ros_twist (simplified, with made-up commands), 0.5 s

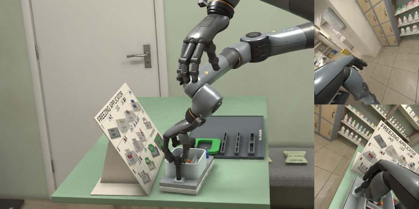R 667 59 119, 0 0 -100, 91 -43 0, 23, tips 16 26 124, 25 65 125, 6 67 125, -14 43 56. L 602 337 462, 0 0 -100, -71 -70 0, 96, tips 17 13 122, 29 -106 123, 6 -107 125, -18 -107 121. Camera 682 1517 748, 2 -96 -29, -100 0 -7

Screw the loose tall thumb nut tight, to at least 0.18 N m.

right_twist: {linear: {x: -0.006, y: -0.003, z: -0.001}, angular: {x: 0.00, y: -0.01, z: 1.67}}
right_gripper: {position: 0.029}
right_thumb: {thumb_x: 0.002, thumb_y: -0.003, thumb_z: 0.000}
right_index: {index_x: 0.001, index_y: 0.003, index_z: 0.000}
right_middle: {middle_x: 0.000, middle_y: 0.002, middle_z: 0.000}
right_ring: {ring_x: 0.000, ring_y: -0.004, ring_z: 0.018}
left_twist: {linear: {x: 0.000, y: 0.000, z: 0.000}, angular: {x: 0.00, y: 0.00, z: 0.00}}
left_gripper: {position: 0.096}
left_thumb: {thumb_x: 0.000, thumb_y: 0.000, thumb_z: 0.000}
left_index: {index_x: 0.000, index_y: 0.000, index_z: 0.000}
left_middle: {middle_x: 0.000, middle_y: 0.000, middle_z: 0.000}
left_ring: {ring_x: 0.000, ring_y: 0.000, ring_z: 0.000}
